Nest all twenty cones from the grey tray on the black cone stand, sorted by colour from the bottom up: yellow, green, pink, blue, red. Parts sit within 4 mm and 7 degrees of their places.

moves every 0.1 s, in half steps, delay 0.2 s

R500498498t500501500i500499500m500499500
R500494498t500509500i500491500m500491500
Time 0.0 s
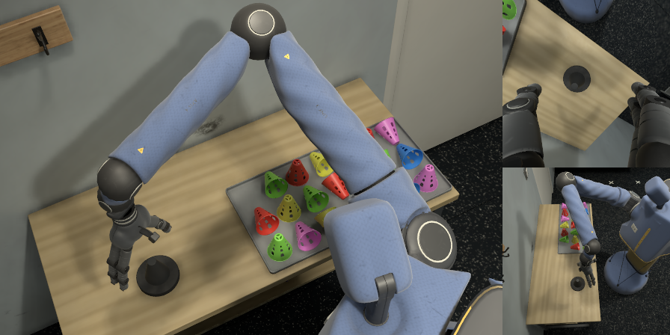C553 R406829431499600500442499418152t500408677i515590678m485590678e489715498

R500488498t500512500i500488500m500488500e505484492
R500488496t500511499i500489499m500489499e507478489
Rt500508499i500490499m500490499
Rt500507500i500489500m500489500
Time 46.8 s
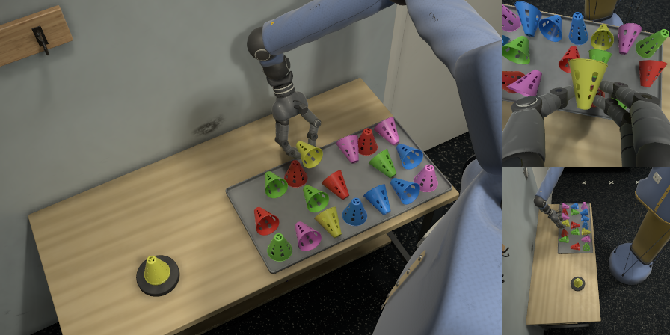C553 R510856533524587458415498447035t500469676i515532678m485522677e573715535

R428478438525490531500e532486505
R428480436523490531500
R428482436523490529500
R430482438523490529500
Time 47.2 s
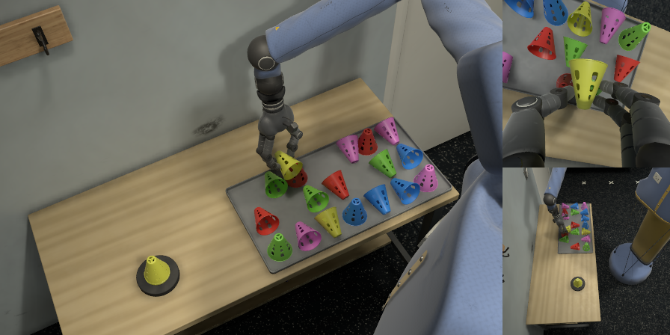C553 R493851518505597478422490438035t500469676i515532678m485522677e580710537

R430482436525490531500e498502500
R430484436525490531500
R430486436523490531500
R430488438523490531500
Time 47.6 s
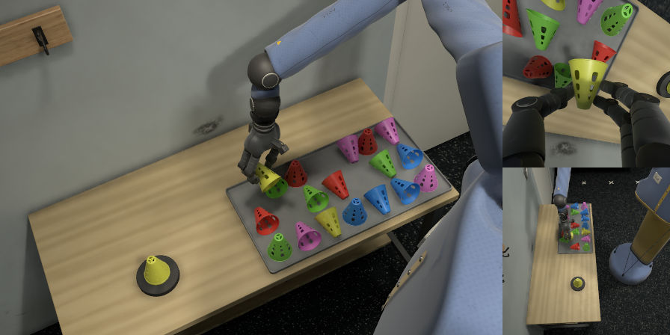C553 R477848505486599495429486431035t500469676i515532678m485522677e581709537

R428488436525490531500e471520493
R428488436525490529500
R428488436525488529500
R430492436525488531500e463536486
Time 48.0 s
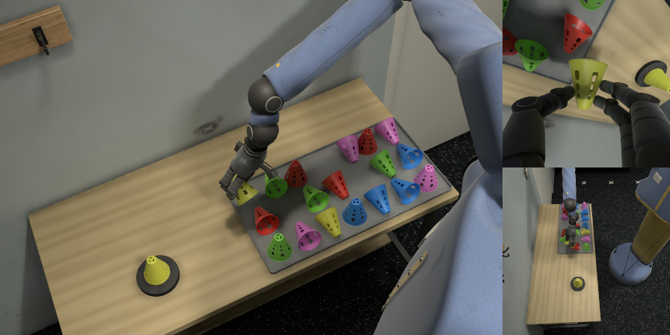C553 R462845493465593510438485423035t500469676i515532678m485522677e575713536

R430492438527488531500e459536486
R430494438527488529500e456544481
R430496438525490529500e454542481
R432496438523490529500
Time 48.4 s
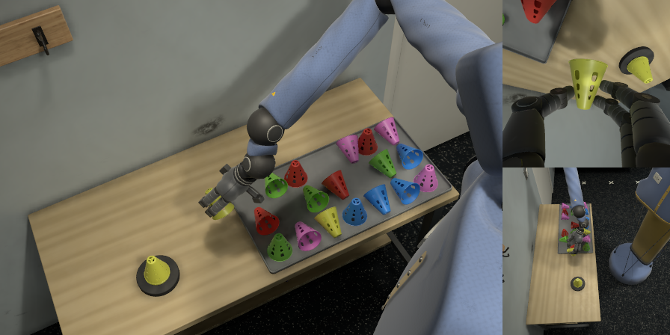C553 R446843480446581522448488416035t500469676i515532678m485522677e564718532

R438498443523490529500e460550476
R439500447521490526500e453544473
R443502450521490526500e417516463
R443502452521490526500e381490449
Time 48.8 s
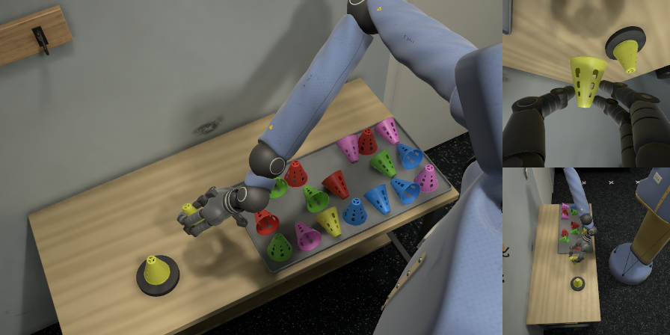C553 R433842469431567529455492411034t500470676i515531677m485522677e554728527

R443504454522490524500e376498439
R443506454522492524500e393524432
R439510451522492524500e408560424
R435514445522490524500e424588418
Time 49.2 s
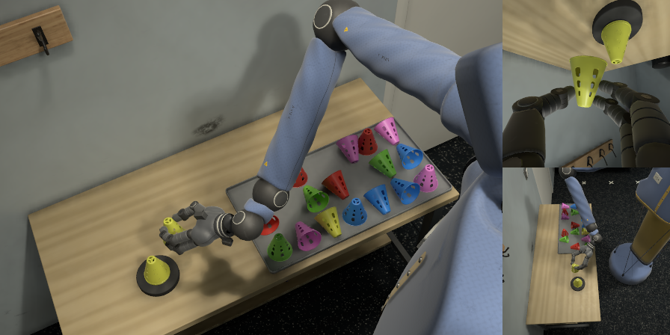C553 R419842458418548532462498407033t500470676i515530677m485522677e534730517

R441516449518492520500e455598429
R454518461511498513500e487588450
R471514475e503560472
Re503528488
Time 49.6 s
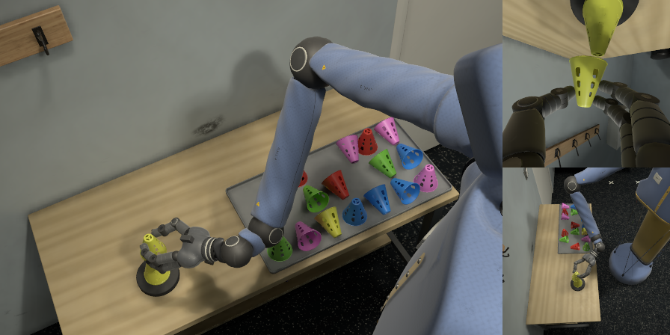C553 R406845448411532533467505406033t500470676i515530677m485522677e520745503

hold
R500498498502498502500
hold
Ri500494499m500493499
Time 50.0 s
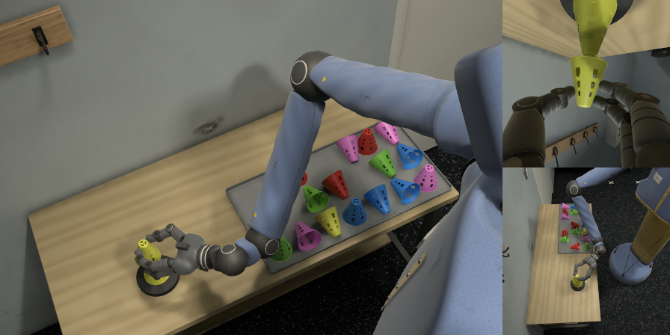C553 R404846446411530533467505406033t500470676i515530677m485522677e520752499

R500512496e514522499
R500534496e529550493
R502554496e546578487
R502566496e556592482
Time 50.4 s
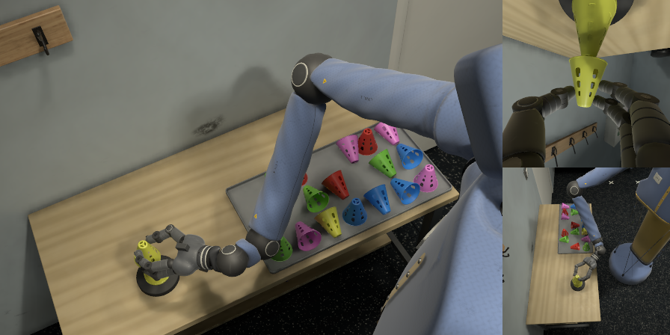C553 R403848445410529533467505406033t500470676i515530677m485522678e520753499

R504564496e554588480
R502550498e540562482
R502536498
R500528498
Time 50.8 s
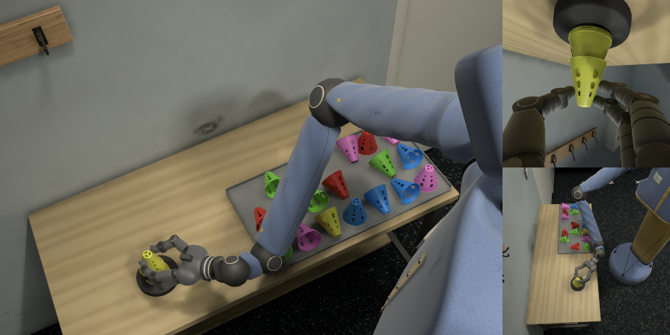C553 R404862445410530533467505406033t500470676i515530677m485522678e530771495

R502522496
hold
hold
R498502500
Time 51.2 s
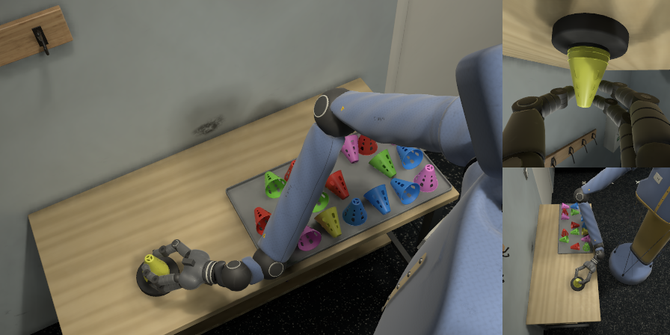C553 R404867445410529533467505406034t500470676i515530677m485522678e533776492

Rt500509498m500492497
Rt500504499i500497499m500496499
Rt500500499i500499500m500501500
Rt500499500i500501500m500502500
Rt500498500i500503500m500503500
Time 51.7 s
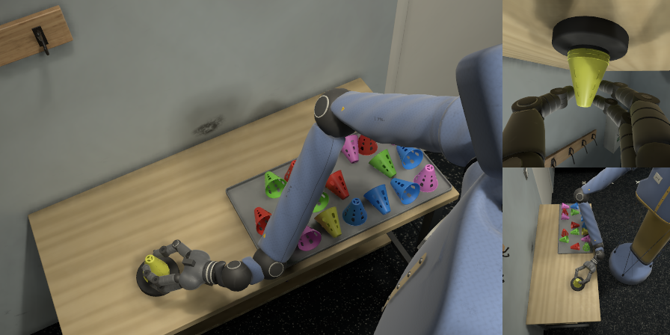C553 R404868445410529533467505406035t500469676i515531677m485522678e533777492

Rt500496500i500504500m500504500
Rt500491500i500509500m500512499
Ri500508501m500513500
Rt500497501i500504501
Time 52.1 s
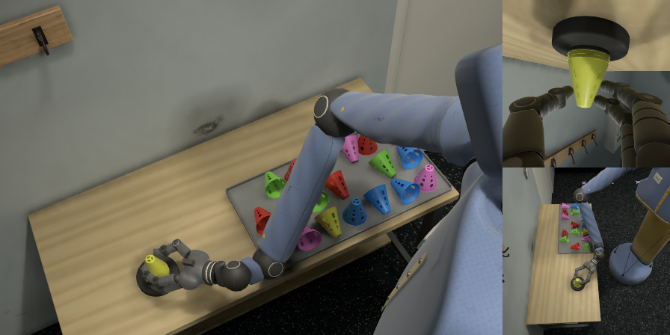C553 R404868446410529533467505406043t500465676i515535677m485526679e533777492

Ri500499501m500505500
hold
Ri500498500
hold
hold
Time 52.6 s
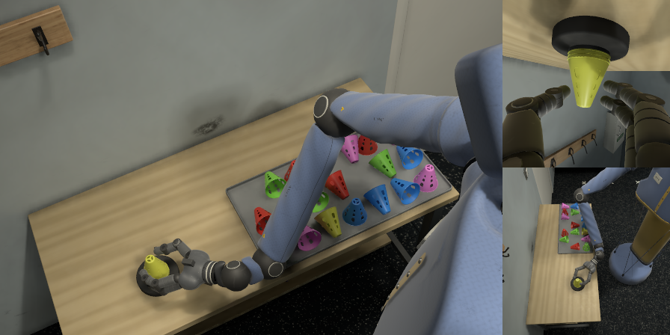C553 R404868445410529533467505406055t500461677i515539678m485538678e533777492

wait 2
R500498498
hold
R500498498
R500498498
hold
Rt500501500i500499500m500499500
R514488499t500503500i500498500m500498500
R536476502t500506499i500496499m500496499e538504522
R557468508507494495500t500503499i500498499m500498499e558494542
R571470512513486487500t500499500i500499500m500500501e564474559
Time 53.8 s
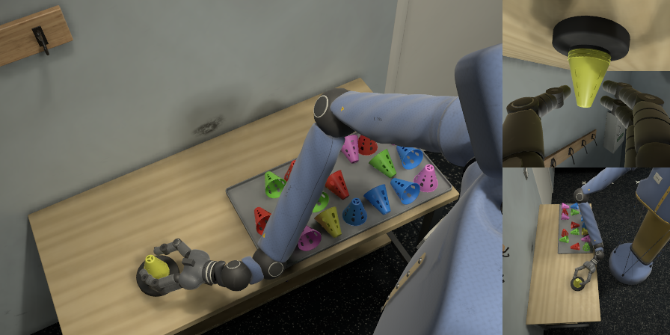C553 R404867446410529533467505406054t500462677i515538678m485537678e533776493

R571472514520480484500m500501501e574466564
R565478513522478480500e568458564
R559480512522476478500e554442562
R557482512522474478500e564448557
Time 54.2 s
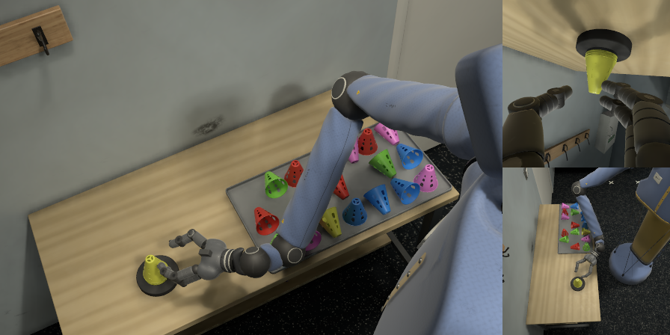C553 R418862448410534528476516404050t500463676i515536678m485536678e546772504

R557484514522474480500e571452554
R561484515522474478500
R561484515522476478500e559444547
R559484514522476478500e570454542
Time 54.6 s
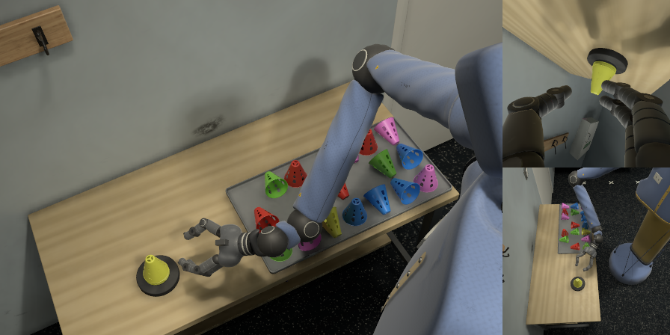C553 R431859451412544519496534406051t500463677i515536678m485536678e559762516

R559486512522474478500e560448539
R557484514522474478500
R557486514523476476500e547442531
R559488514523476476500e560456526
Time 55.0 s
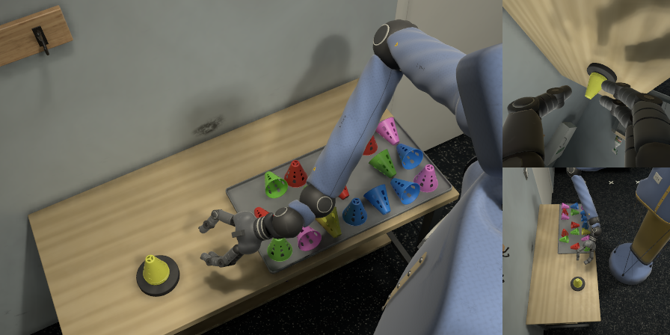C553 R444856455417554513519549415051t500463677i515536678m485536678e571752524

R559488514522476478500e550456523
R559488514522476478500
R557488514523476476500
R557488514523476476500
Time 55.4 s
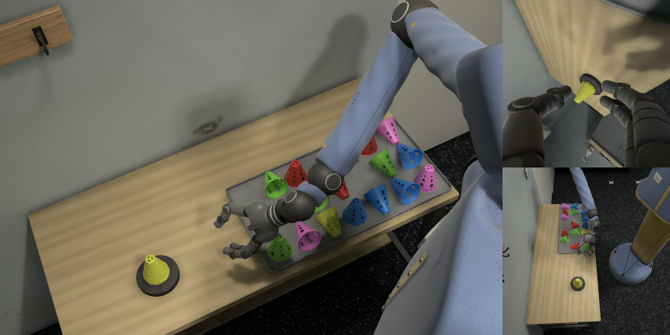C553 R457854458424565509541558429051t500463677i515536678m485536678e581742530

R557490512523474476500e539464514
R559490512523476476500e539472510
R561492515523476476500
R557490514523476476500
